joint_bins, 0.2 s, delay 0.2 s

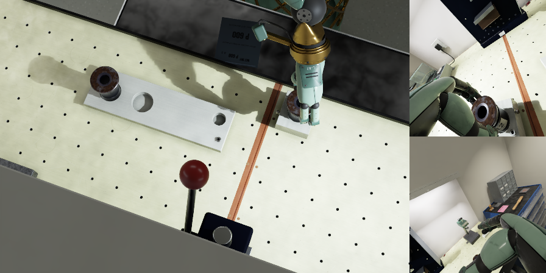R joints 159 18 78 114 83 45 -14, 338 113 440, 23 90 -36, 96 -28 -9, 81, tips 13 -10 103, 18 89 104, 3 90 105. L joints 106 5 -65 111 121 -35 -61, 287 501 85, 1 0 -100, -24 -97 0, 47, tips 13 -7 104, 18 -67 105, 4 -66 105. Torso joints 773. Camera 573 786 1182, -9 -27 -96, -91 42 -3

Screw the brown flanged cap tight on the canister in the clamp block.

128 128 128 128 128 128 128 255 128 128 128 128 128 128 128 128 128 134 137 132 98 52 143 189 88 128 125 127 128 130 128 128 131 128 128
